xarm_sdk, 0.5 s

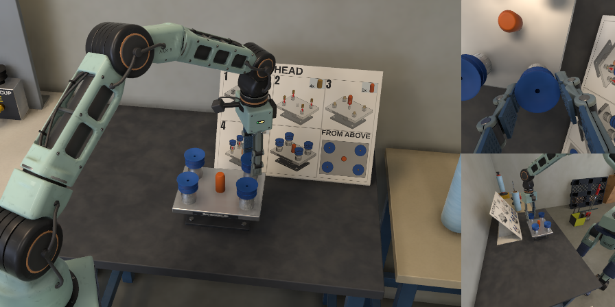R 375 -505 960, 1 0 -100, 100 4 1, 49. Base. Camera -705 -160 1930, 74 -20 -64, -26 -97 0
arm.set_servo_cartesian([374.9, -505.3, 960.4, 179.7, 0.2, 92.3])
arm.set_gripper_position(302)
base.move(0.0, 0.0, 0.0)

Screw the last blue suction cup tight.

arm.set_servo_cartesian([373.6, -500.8, 961.4, 180.1, 0.5, 24.7])
arm.set_gripper_position(243)
base.move(0.1, 0.1, 0.0)
